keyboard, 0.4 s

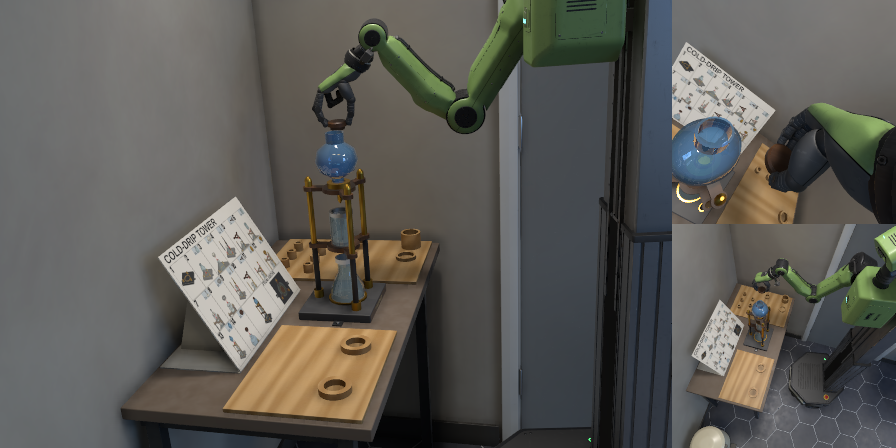R -27 339 1766, 2 100 3, -97 1 23, 41, tips 15 18 124, 24 73 125, 6 74 125, -10 42 56. Base. Camera 780, -3 32 95, 100 8 0

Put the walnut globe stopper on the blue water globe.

> a4 r34 s63 k1 q14 x15
